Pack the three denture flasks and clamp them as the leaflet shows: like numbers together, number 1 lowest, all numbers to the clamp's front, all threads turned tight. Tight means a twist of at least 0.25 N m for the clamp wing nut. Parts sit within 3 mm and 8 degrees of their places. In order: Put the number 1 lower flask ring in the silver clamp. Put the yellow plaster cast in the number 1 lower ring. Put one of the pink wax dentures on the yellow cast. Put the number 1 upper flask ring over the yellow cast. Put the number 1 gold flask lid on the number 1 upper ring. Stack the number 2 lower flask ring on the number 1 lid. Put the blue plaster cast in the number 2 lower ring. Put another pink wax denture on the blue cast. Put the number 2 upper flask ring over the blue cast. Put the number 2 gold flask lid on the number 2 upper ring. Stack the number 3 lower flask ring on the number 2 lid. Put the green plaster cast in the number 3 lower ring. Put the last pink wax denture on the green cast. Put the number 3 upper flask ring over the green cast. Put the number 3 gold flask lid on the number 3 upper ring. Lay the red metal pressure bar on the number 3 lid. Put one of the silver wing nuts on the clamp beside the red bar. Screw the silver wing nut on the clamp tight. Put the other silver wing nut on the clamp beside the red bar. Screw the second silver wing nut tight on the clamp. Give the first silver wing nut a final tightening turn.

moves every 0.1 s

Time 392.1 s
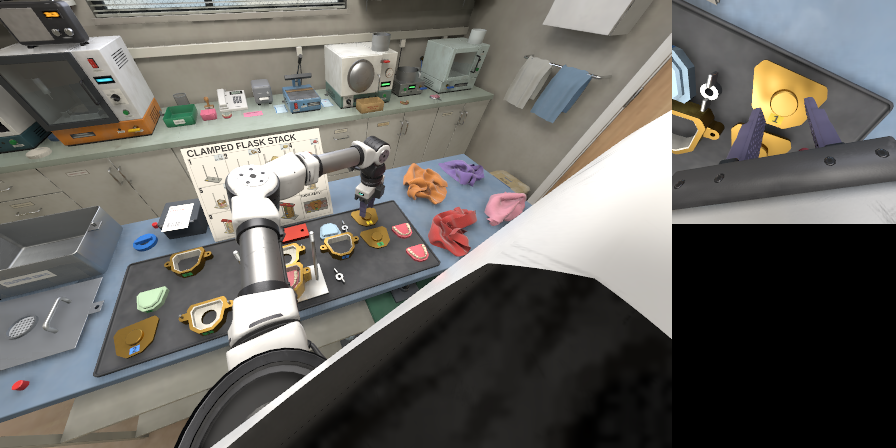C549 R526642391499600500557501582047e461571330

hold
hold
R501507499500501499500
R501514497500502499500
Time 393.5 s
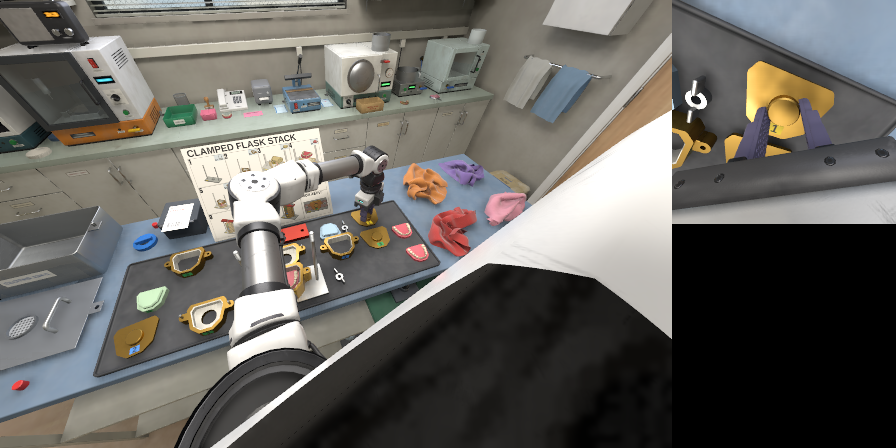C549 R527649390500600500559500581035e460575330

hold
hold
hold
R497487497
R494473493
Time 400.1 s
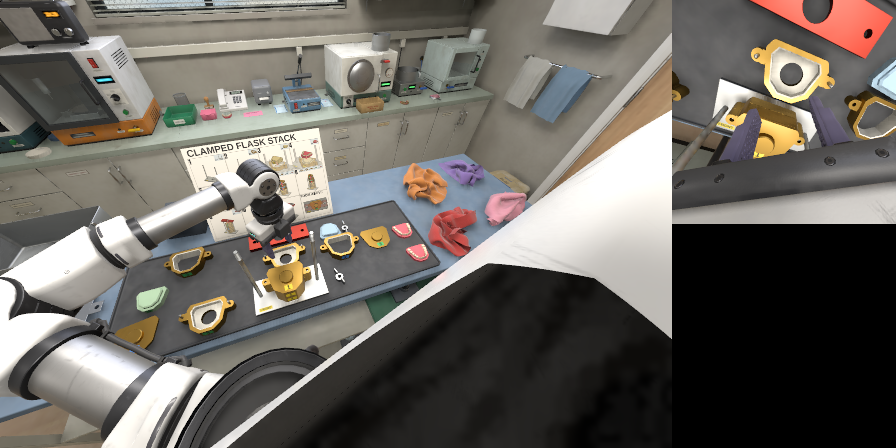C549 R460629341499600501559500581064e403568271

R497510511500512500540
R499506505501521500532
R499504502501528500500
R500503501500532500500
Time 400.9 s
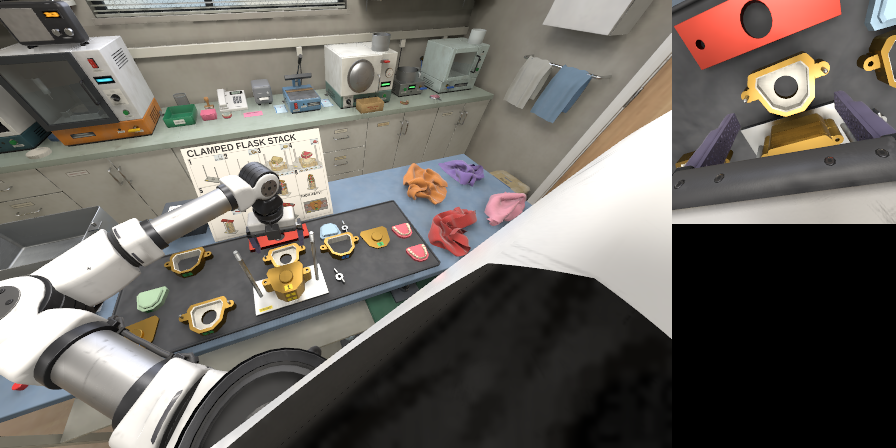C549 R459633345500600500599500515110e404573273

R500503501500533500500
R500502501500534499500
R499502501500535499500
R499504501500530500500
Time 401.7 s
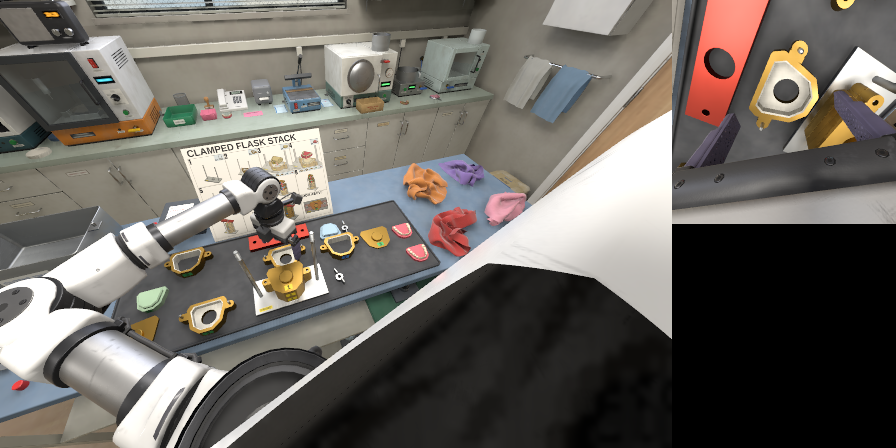C549 R458637346500600500586500449110e404576274

hold
R498508500500500500495
R496516500500501500500
R497519500
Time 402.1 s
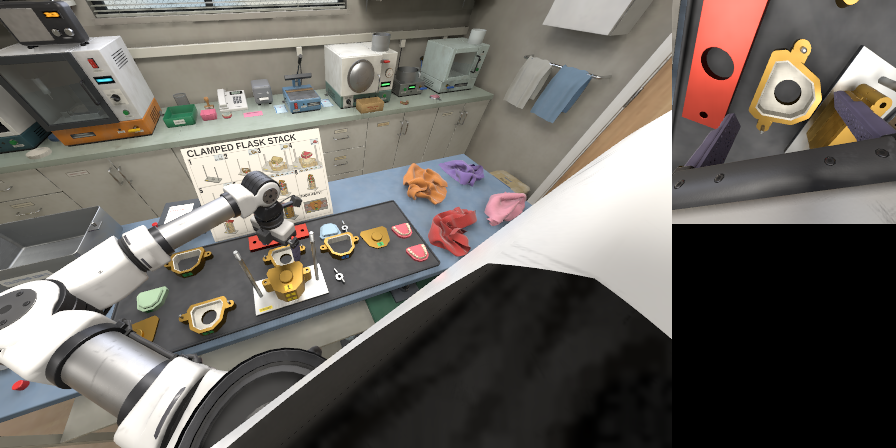C549 R457640346500600500586500449110e404577273

R499519500
R500517500
R500513500
R500507500
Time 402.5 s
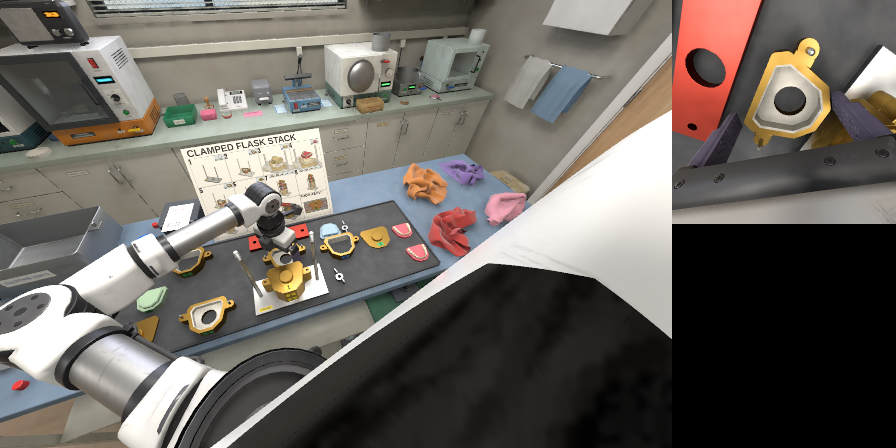C549 R457647346500600500586500449105e404581273

hold
hold
R500499500500500500482
hold
hold
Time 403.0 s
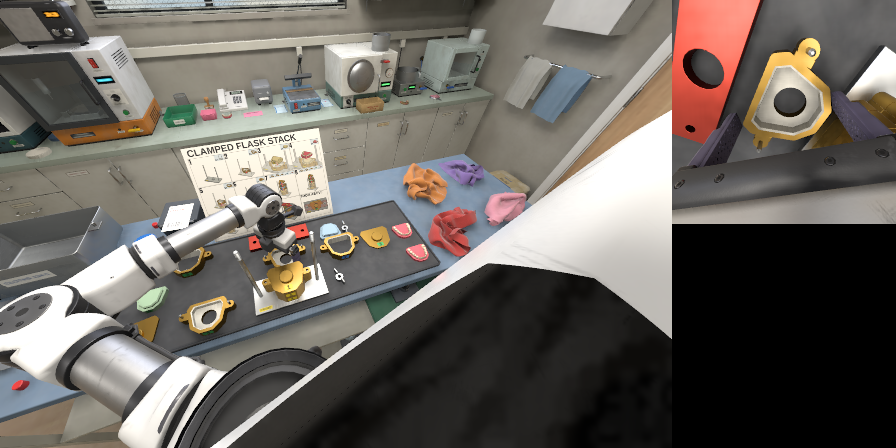C549 R457648346500600500586500449105e404581273

hold
hold
hold
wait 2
R500488500
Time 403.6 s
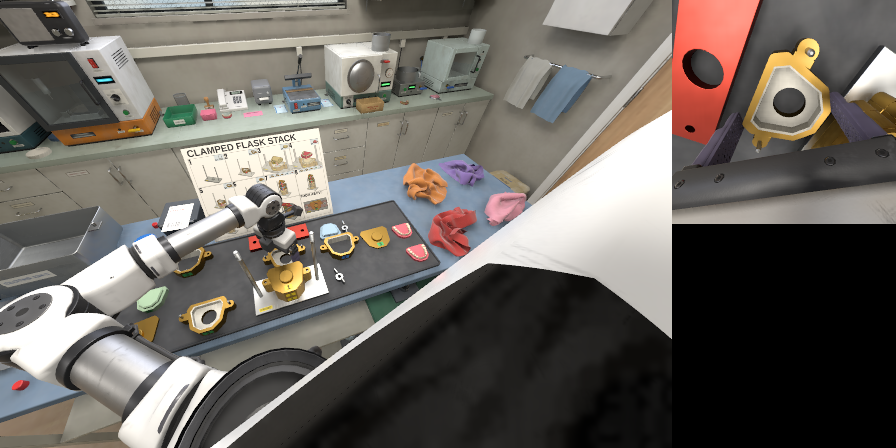C549 R457648346500600500586500449099e404581273

R500474499
R502460495
R503452489500501500500e498481492
R506455479500502500500e496482485
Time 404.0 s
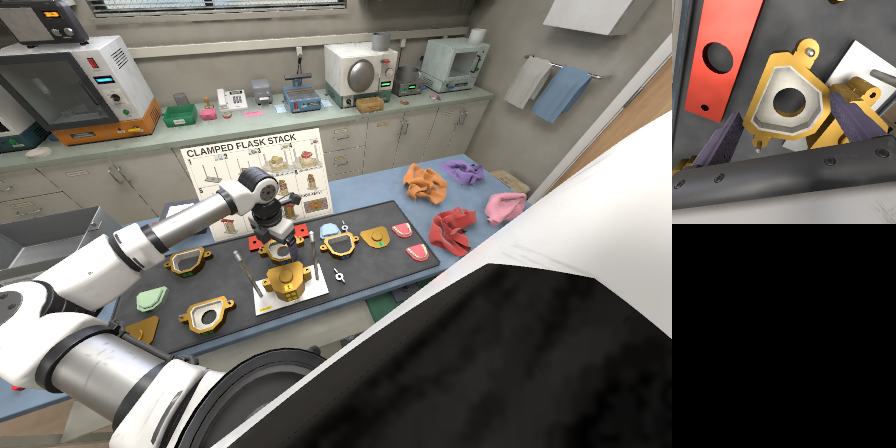C549 R458633343500600500586500448099e403574271

R509465469
R511481461500501500500
R512494458
R510504465
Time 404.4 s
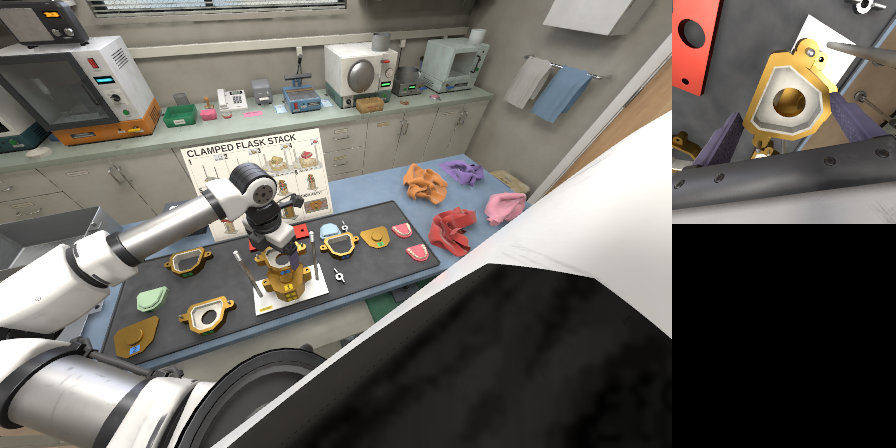C549 R462624328500600500585500447099e401569261

R506508477
R503505489
R502501497500501500500
hold
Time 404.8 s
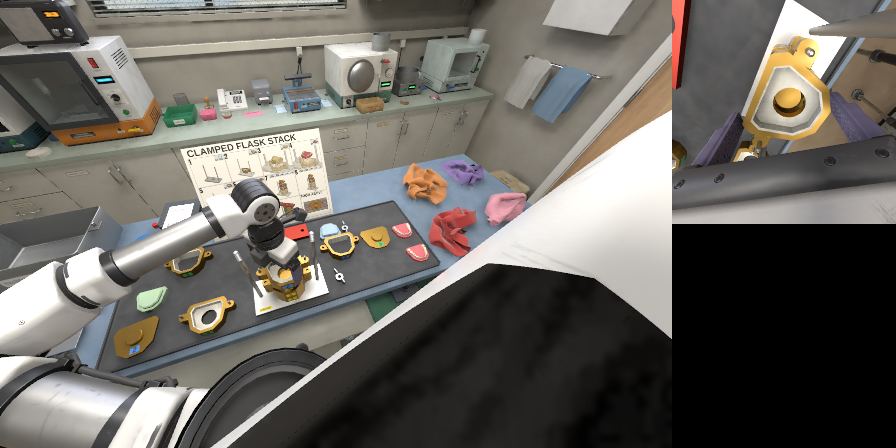C549 R464626321500600500584500446099e400570258

hold
hold
R500500500
R500502501500500499500
R500503501
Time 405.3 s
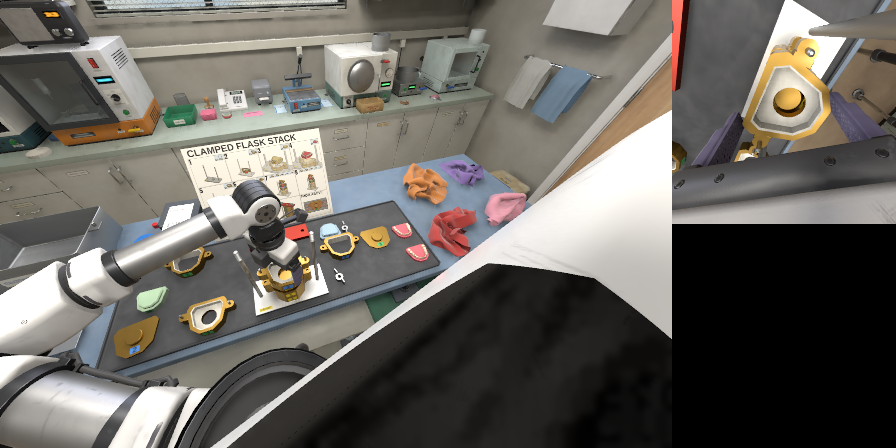C549 R464627322500600500584500446099e400571258

R500503500
R500503500
R500503500
R500503500
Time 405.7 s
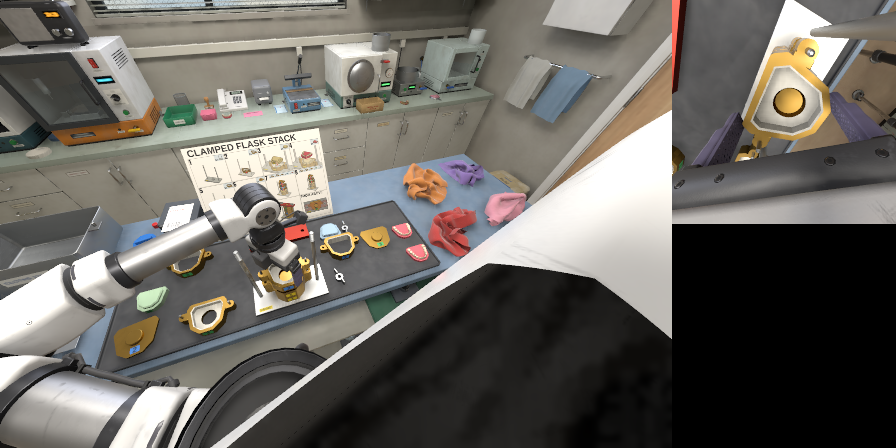C549 R464629322500600500584500446099e400572258

R500503500
R500502500
R500502500
hold
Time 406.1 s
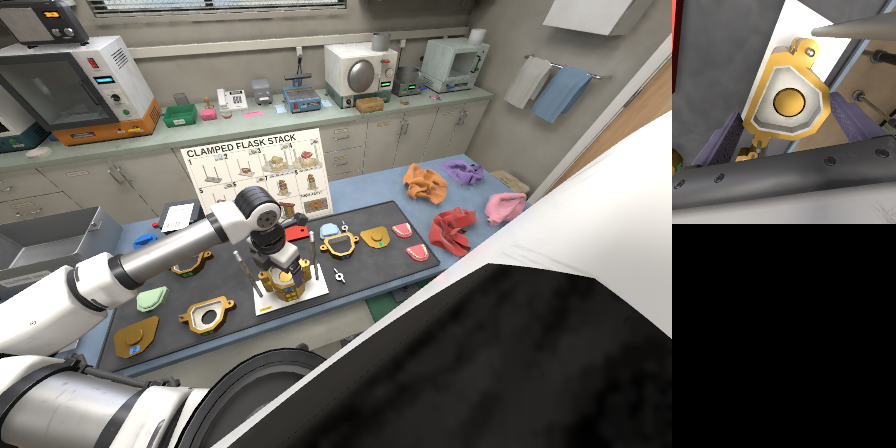C549 R464631322500600500584500446099e400572258

hold
R500498500
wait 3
R500500500500500500510
R500500500500500500506
hold
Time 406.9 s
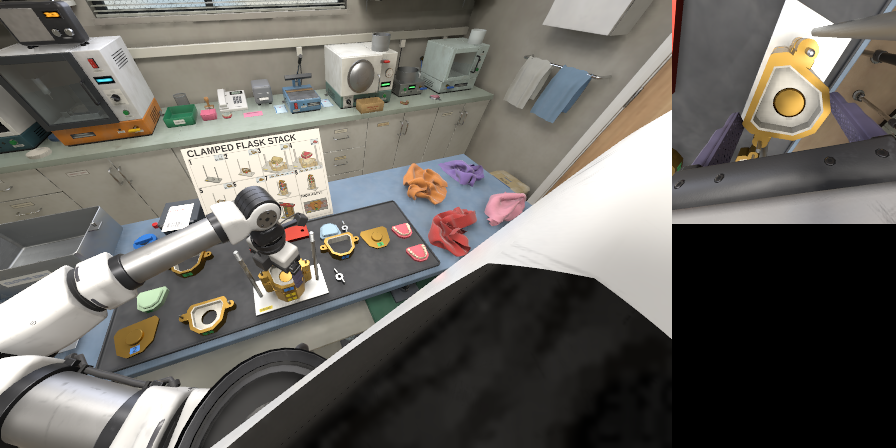C549 R464631322500600500584500446100e400572258

hold
R500496500
R500486499
R500474499
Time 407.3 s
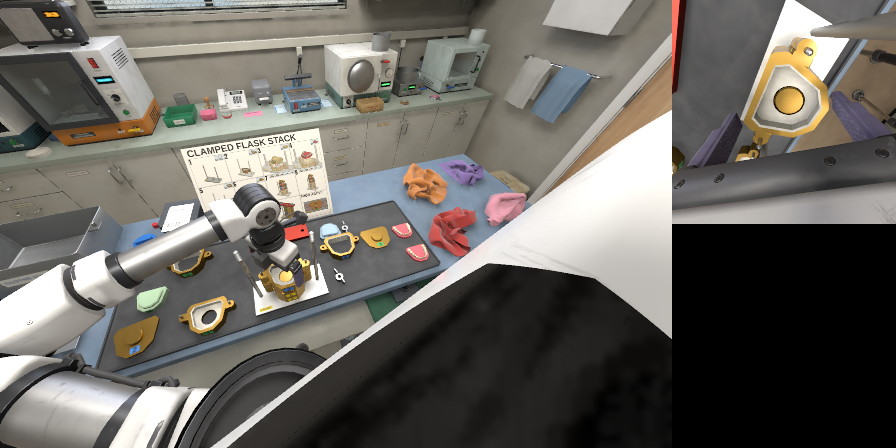C549 R464628322500600500584499446105e400571258

R500461500
R500452501
R500448501
R503450506
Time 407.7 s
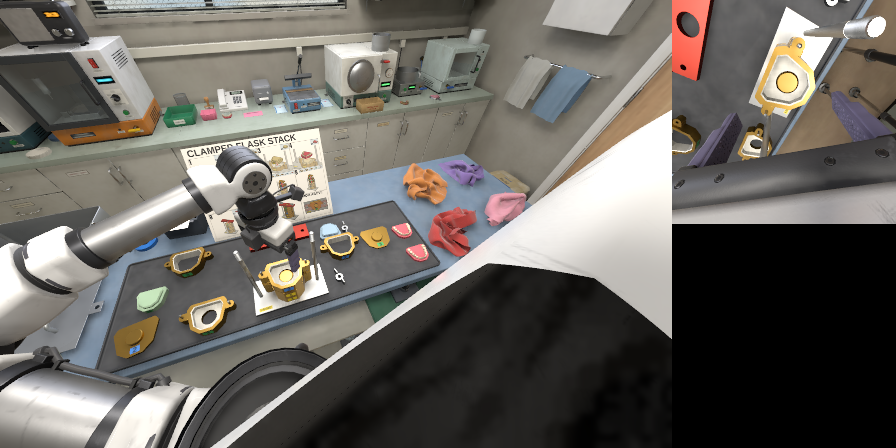C549 R464608322500600500584500446105e401561257

R508455517500502500500
R515465529500506500464
R520481539500514500500
R523498545500522500500
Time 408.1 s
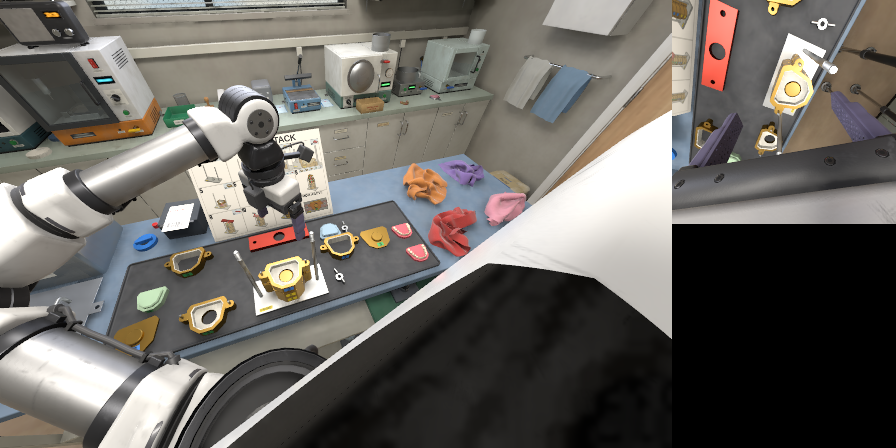C549 R470593333501600500578500437097e407553271

R523513545500528500500
R521523542501531500500
R519532537501533500500
R517539533501534500500
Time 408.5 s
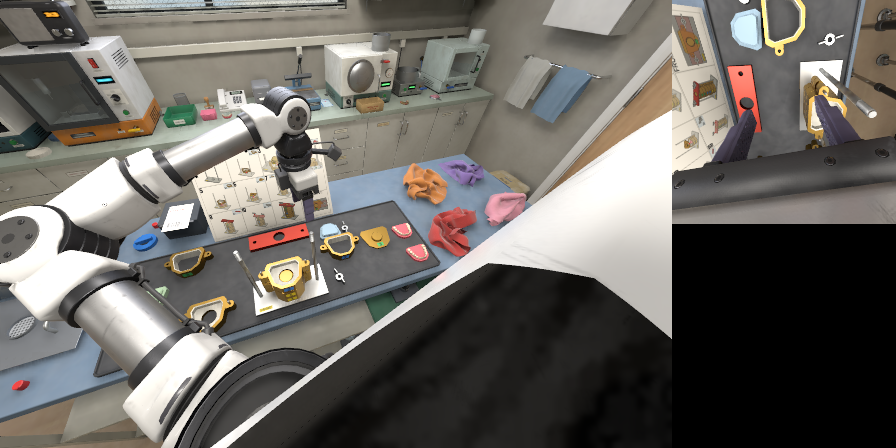C549 R479602351500600499542499409069e414559291

R515543530501535500500
R514545527501535500500
R513546525501533500500
R512547525501531500500
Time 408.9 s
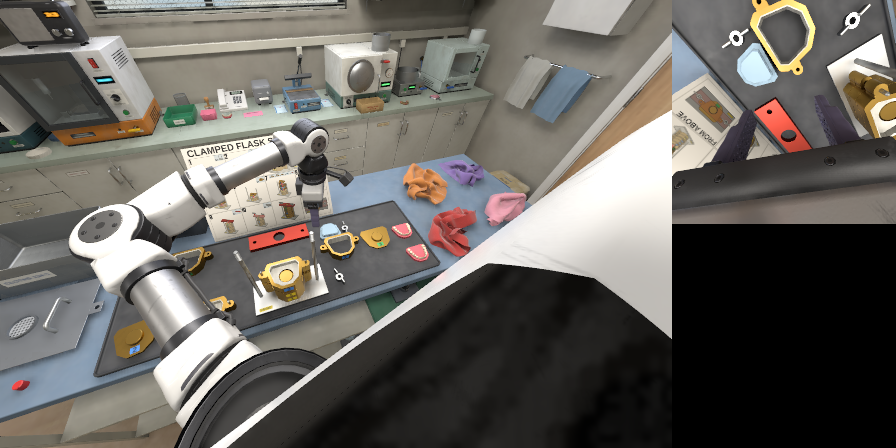C549 R486621363500600499492499400069e420570302

R512547524501528500500
R511543520501522500500
R508535514501514500500
R504524508500507500500
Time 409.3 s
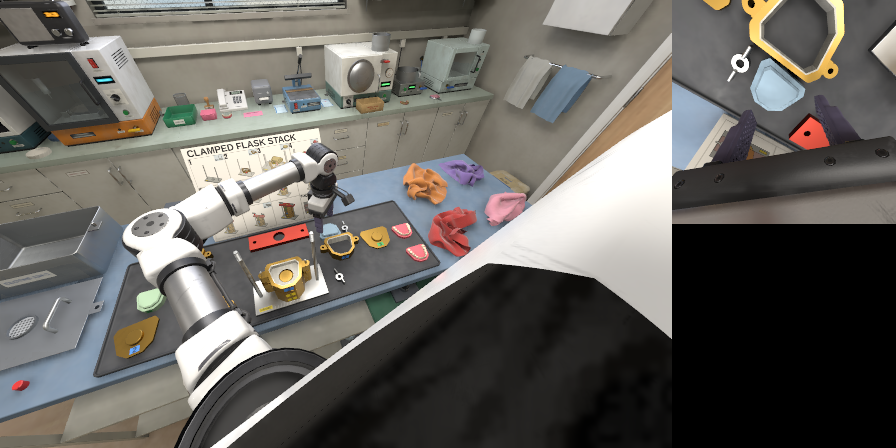C549 R490639372499600500460500408069e426579309

R501512504
R500503501
hold
hold
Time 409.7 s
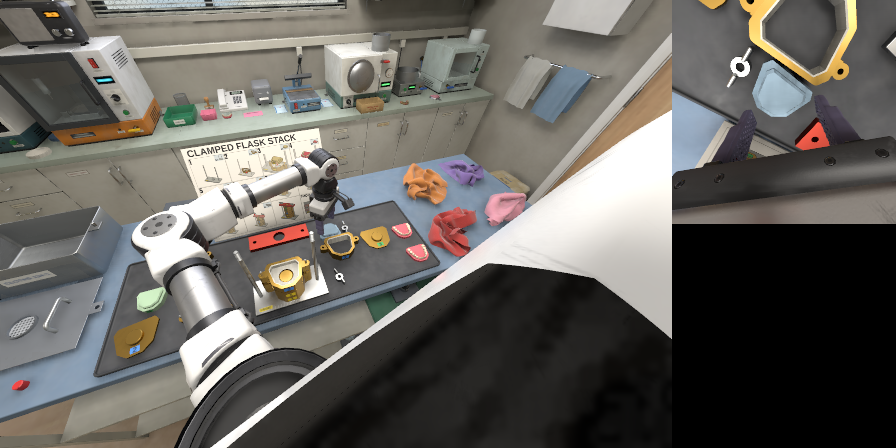C549 R491642373499600499459499409069e427581310

R501507500501501499500e499507499
R502514500e500512499
R501515500500501500500
R501512500
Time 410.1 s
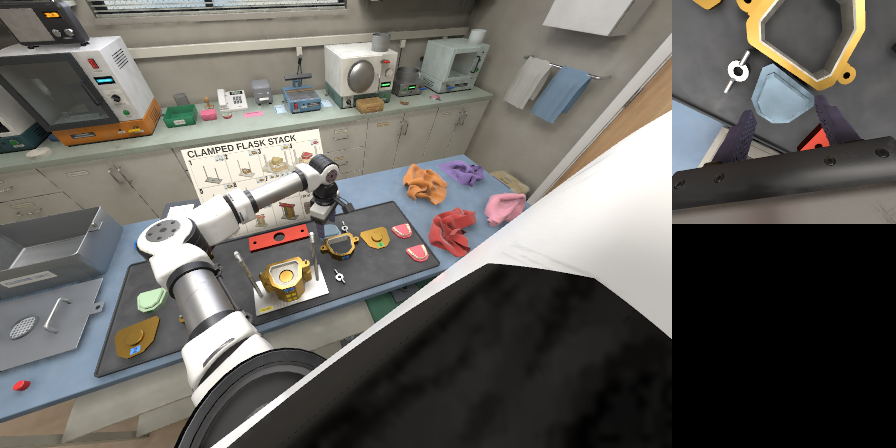C549 R491647373500600500457500410069e427585309

hold
R500502500
R500500500500500500485
hold
hold
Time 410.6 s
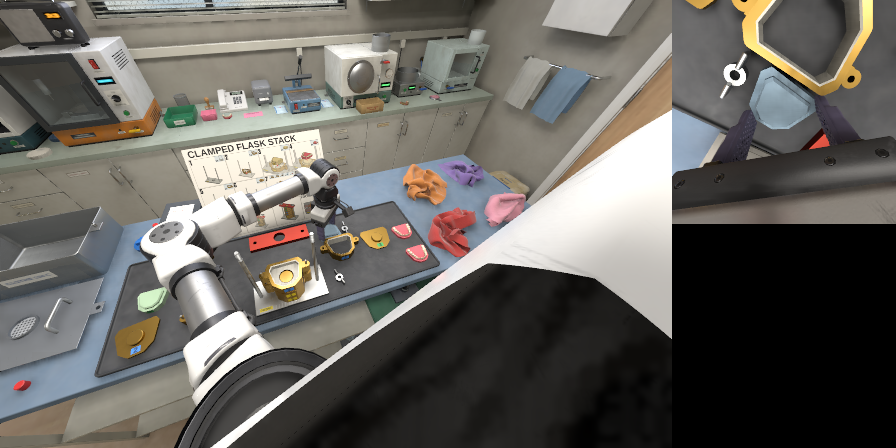C549 R491649373500600500457500410069e427586310

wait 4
R500499500500500500494
hold
hold
R500500500
R500498500
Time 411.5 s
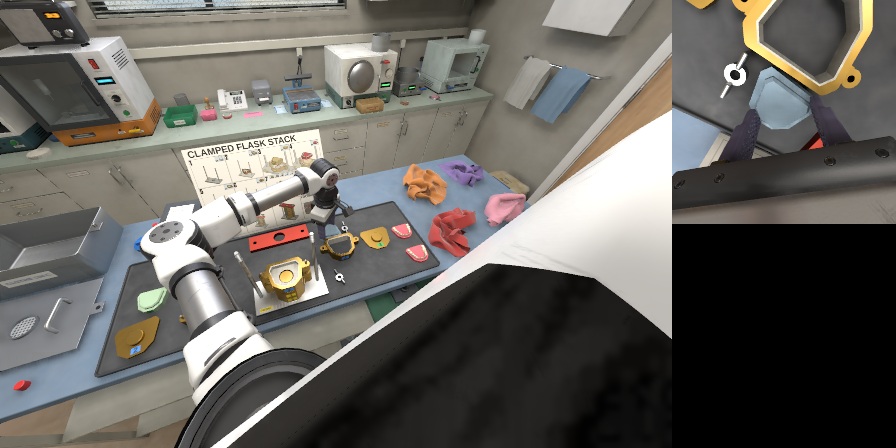C549 R491649373500600500457500410059e427586309

R500487500
R499473500500498500500
R499462500500490500500
R500457500500480500500
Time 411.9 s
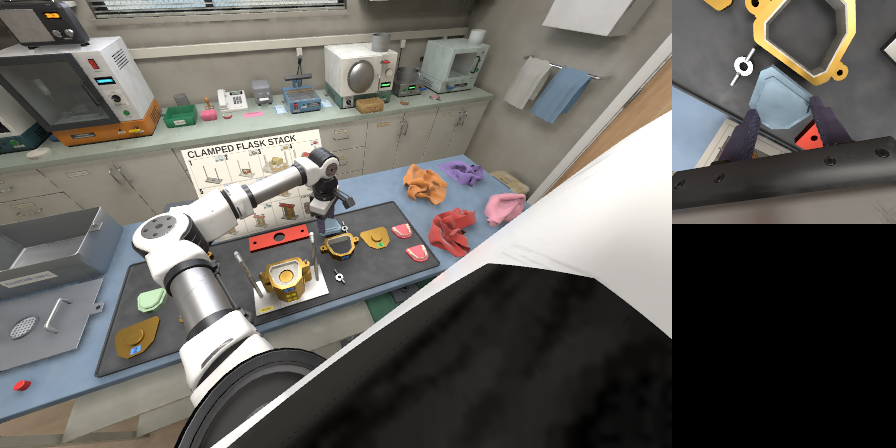C549 R491638373500600500463500407059e427580309

R500458500500471500500
R500462499500465500500
R498467497500463500500
R496471493500463500500
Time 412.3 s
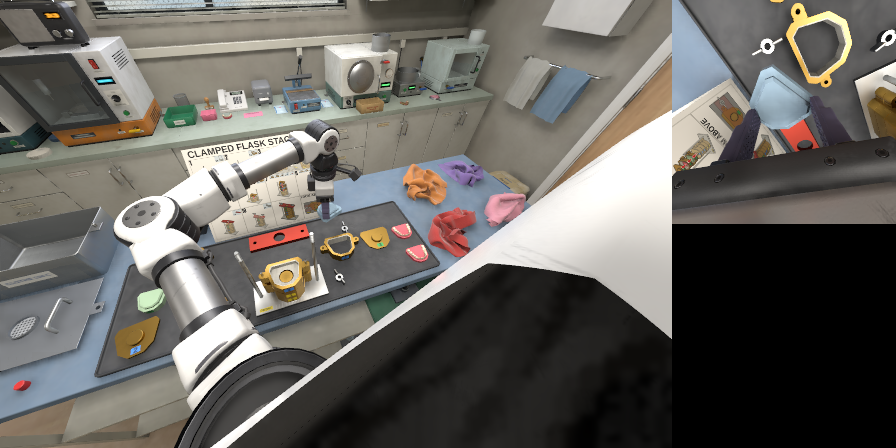C549 R491621372500600501512501401059e426571309

R495475488499463500500
R493478484499463500500e492488489
R491483481500463501500e489491486
R490487479500463501500e488490484
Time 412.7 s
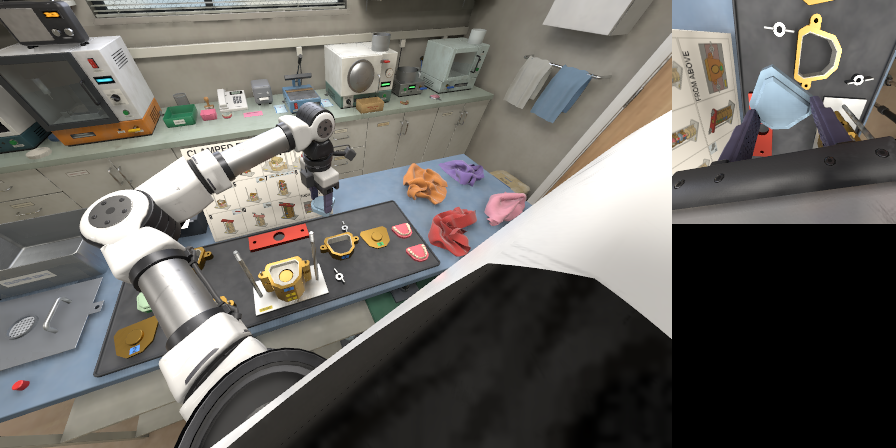C549 R488611366499600501563501423059e423565304

R490491478500463500500e487490482
R490494477500463500500e486489479
R489496477500463500500e487490479
R489497477500463500500
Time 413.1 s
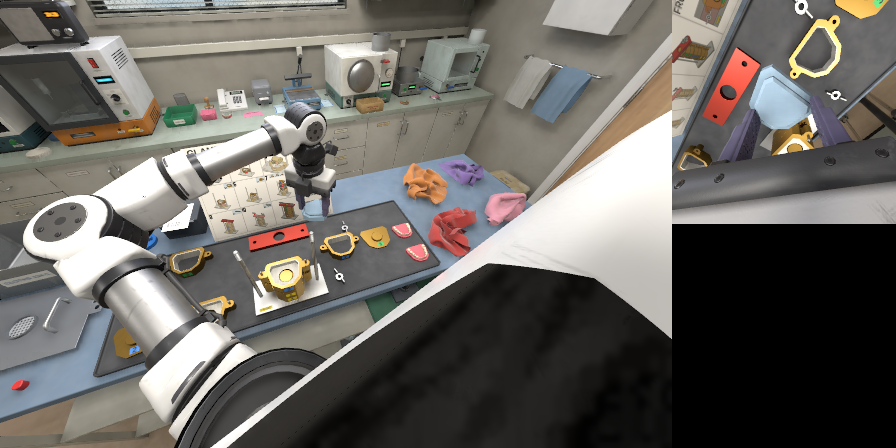C549 R483608356499600501595501469059e417560295

R489498476499463500500
R489499475499463500500
R489499475500463500500
R489500475500463500500
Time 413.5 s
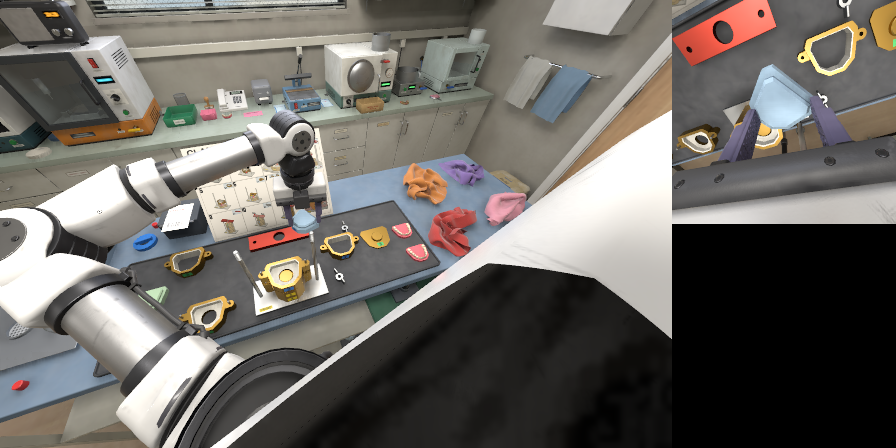C549 R478608345499600501597501524059e412555285

R488501474500463500500
R487503473500463500500e490492470
R487506471500463500500e490494468
R487511470500463500500
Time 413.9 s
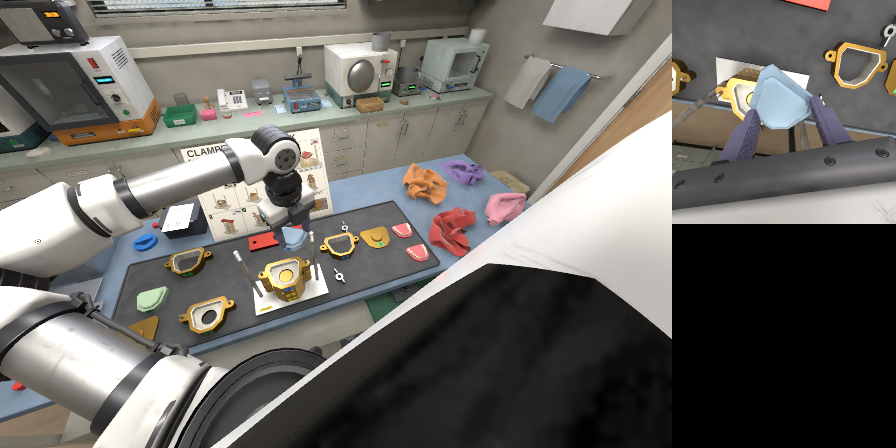C549 R473609333499600501569500572059e407552271

R488519471500467500500
R489526474500473500500
R492527483500485500500
R496523492500495500500
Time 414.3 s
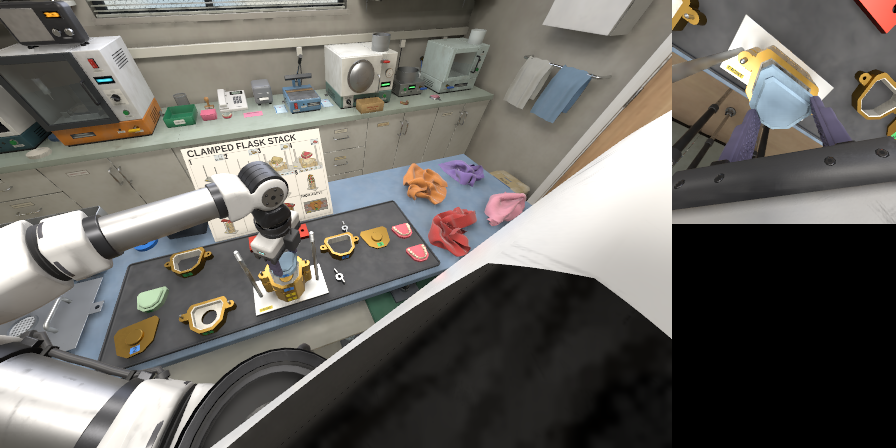C549 R468620323499600501536499593059e404552260

R499514498
hold
hold
hold
R500500500
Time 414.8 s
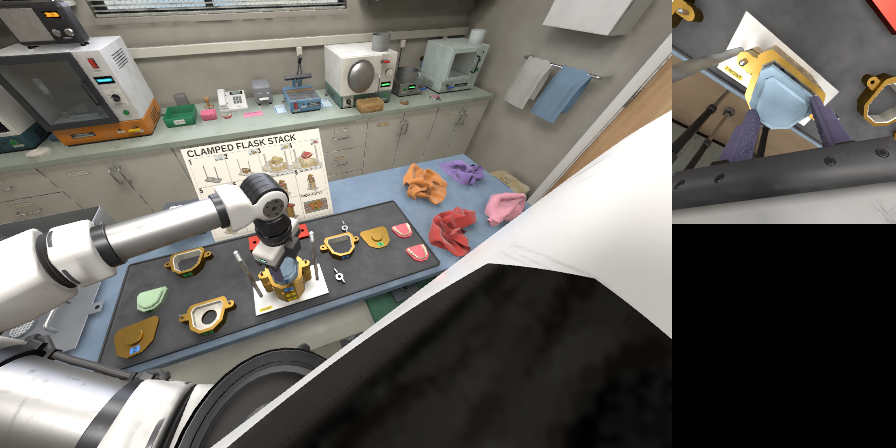C549 R468623322499600501535499594059e404553259

R501501500500501500500
R501503500
R500504500
R500504500
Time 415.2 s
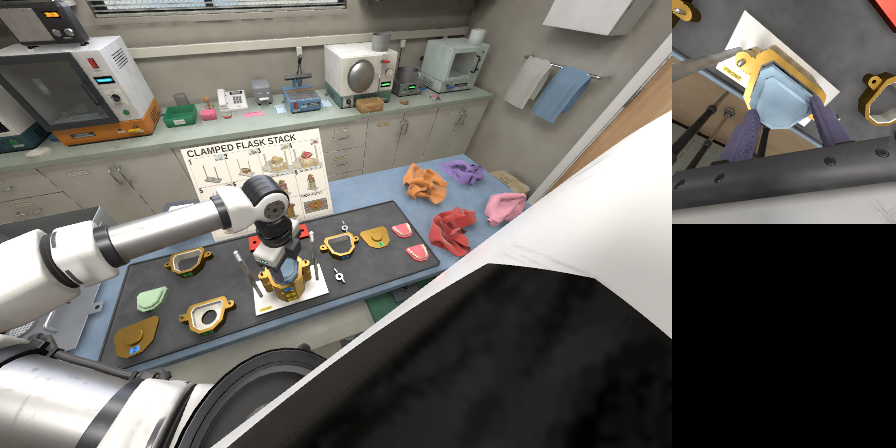C549 R468625322499600501536499593059e403554260

R500504500
R500504500
R500504500
R500504500
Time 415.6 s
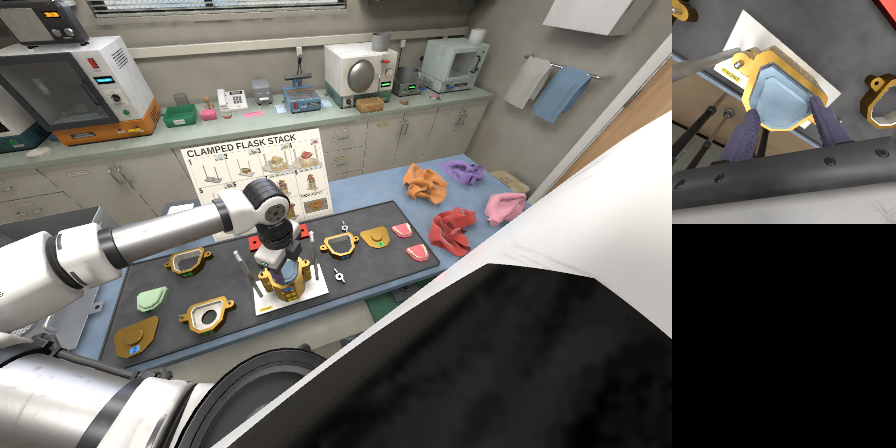C549 R468626322499600501536499593059e403555260

R500504500
R500504500
R500504500
R500503500
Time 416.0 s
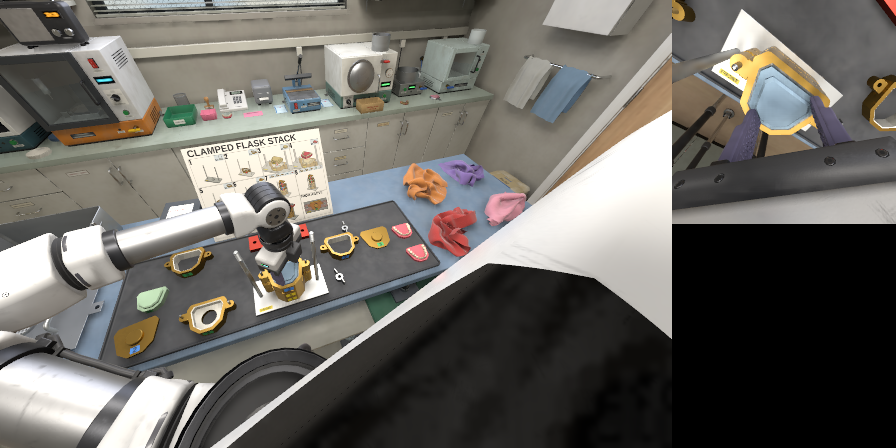C549 R468628322499600501536499593059e403555261

R500500500
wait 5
R500500500500500500510
hold
hold
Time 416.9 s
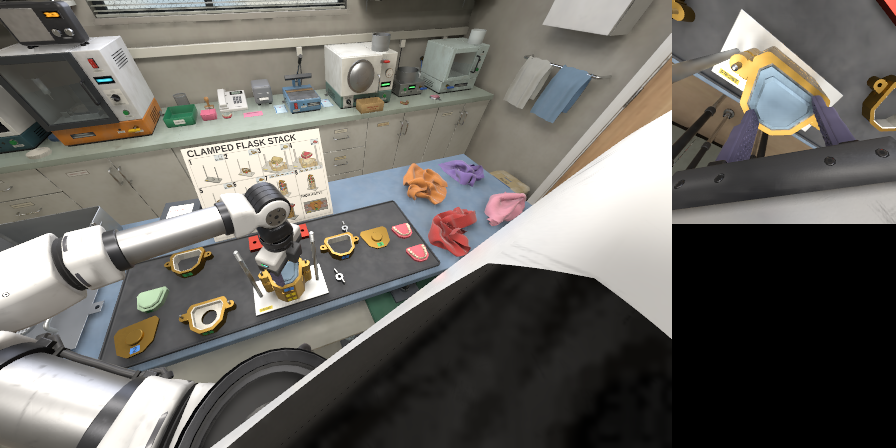C549 R468628322499600501536499593069e403555261

hold
hold
R501492500
R503480500
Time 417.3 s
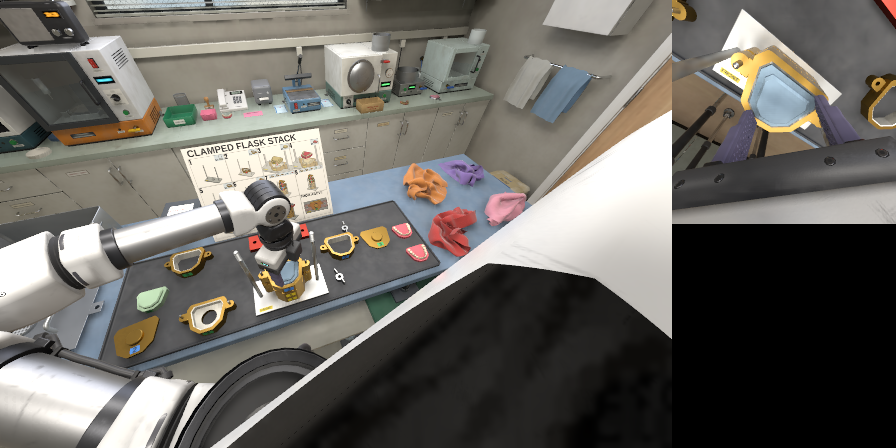C549 R468626322499600501536499593069e403555260

R509468503
R517461506499500500500
R529464510e511486528
R540473512e513500544
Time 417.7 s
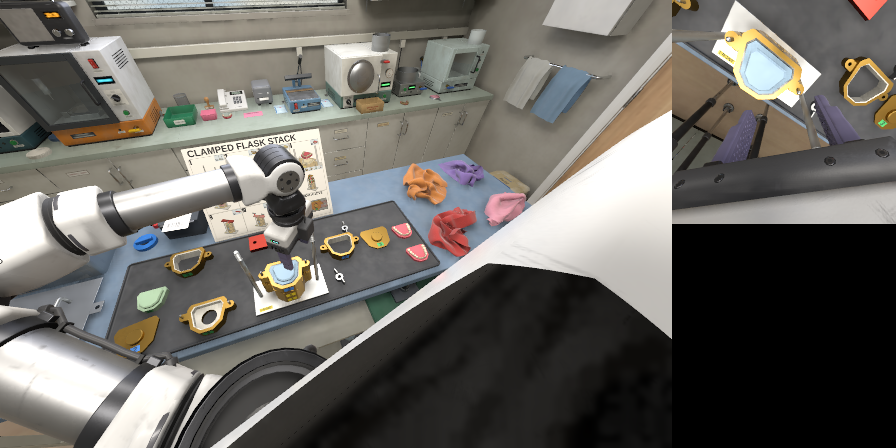C549 R478610325499600501536500593069e407548267

R546484514e519499551
R549492516e526492552
R551498516500503500500e528504556
R551503516500508500505e530514556
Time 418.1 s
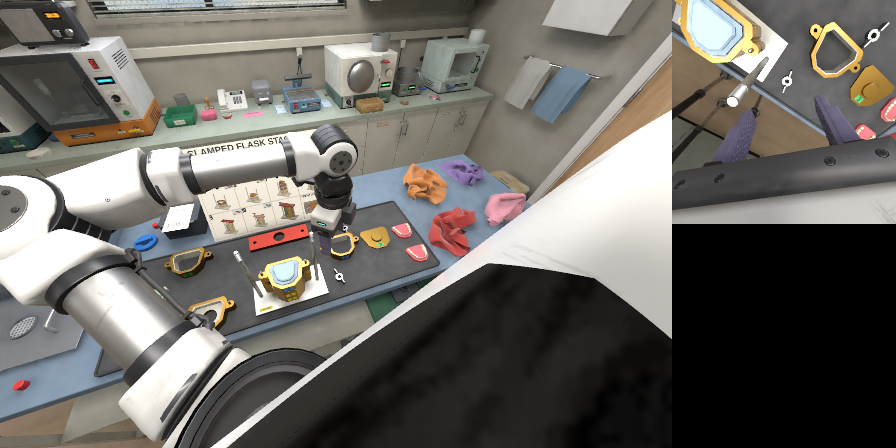C549 R497607331499600500538500593069e417548290

R550509516500517500500e534512551
R549512516500527499500e537512546
R548514515500534499500e536514541
R545517514501537499500e536516536
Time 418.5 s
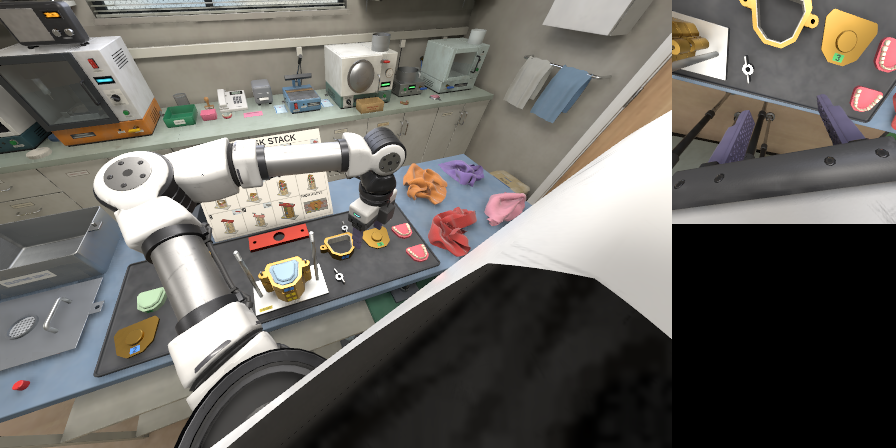C549 R521613339499600500574501568074e433553311

R542520513501537499500e534518531
R539521512500537499500e534518527
R537523512500538499500e534520524
R536525512500538499500
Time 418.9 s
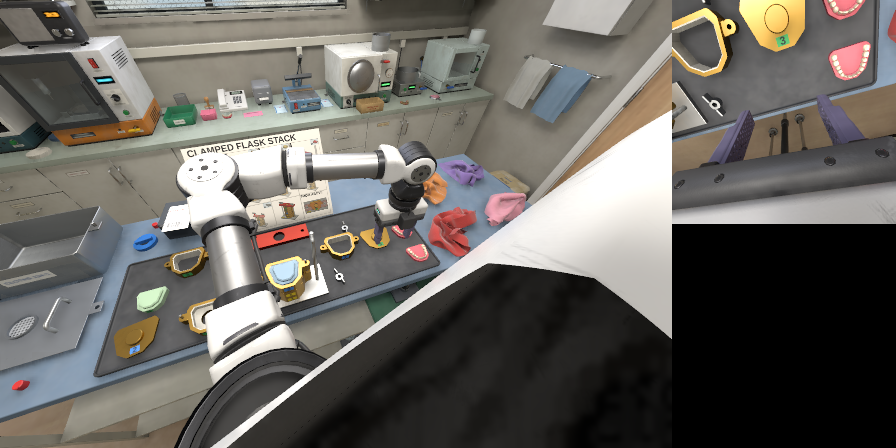C549 R539622344499600500599501517074e449561323

R537527512500538499500
R538528512501537499500
R538529512501535499500
R538531512500532499500
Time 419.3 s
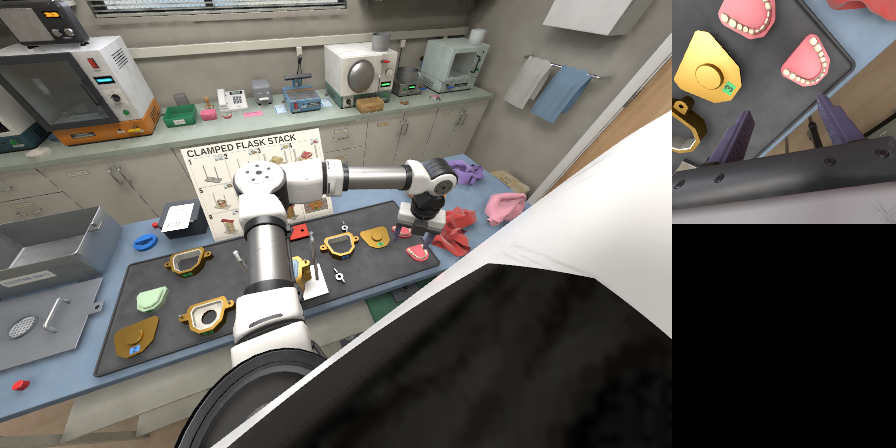C549 R556635349500600500593500464074e465570331

R531528511500524500500
R521523508500514500500
R511514504501506499500
R504506501
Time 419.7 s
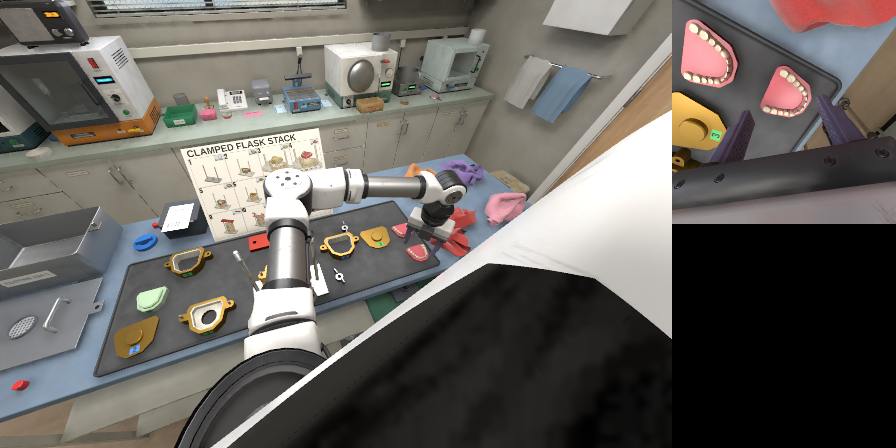C549 R564643351499600500585500447074e476576333

hold
hold
hold
Re501494500
Re503485500
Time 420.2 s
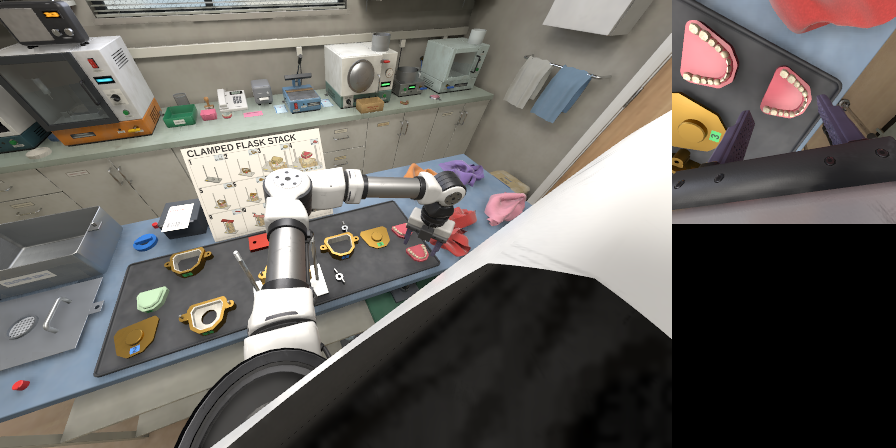C549 R564644351500600500585500447074e476575333

Re504478499
hold
hold
R500499501e501497500
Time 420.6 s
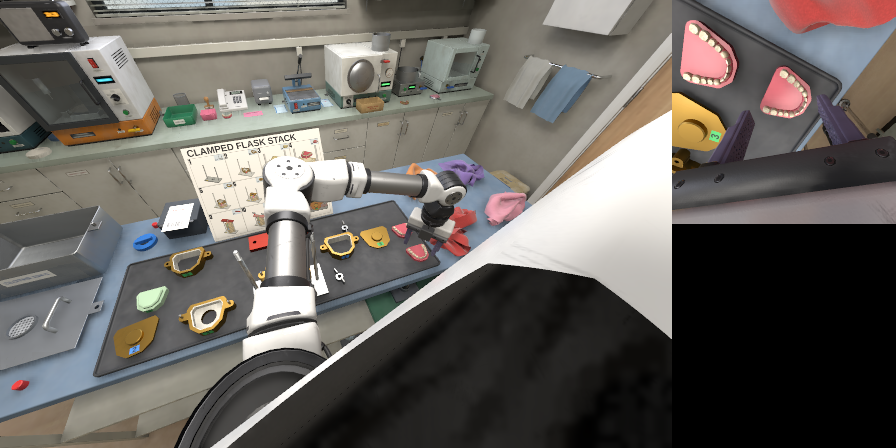C549 R564643351500600500585500447074e477569333

Re501497500
hold
hold
R500510499499500500500
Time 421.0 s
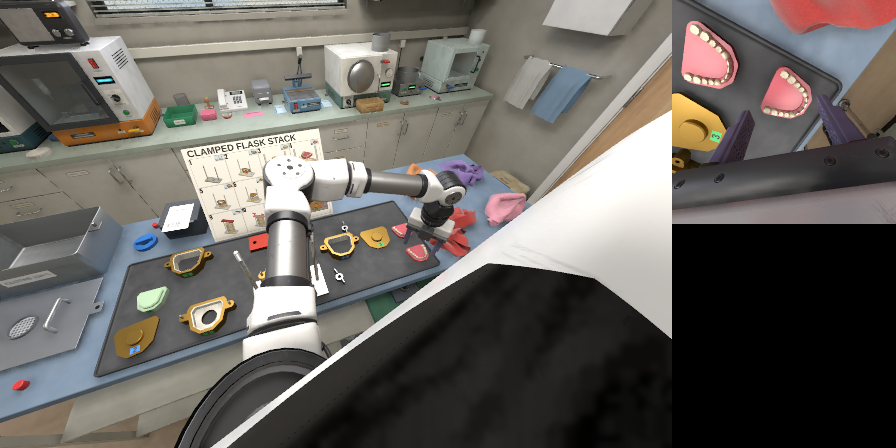C549 R564644352500600500585500447074e477569333

R500519498499501500500
R500520499
R500515500
R500508499
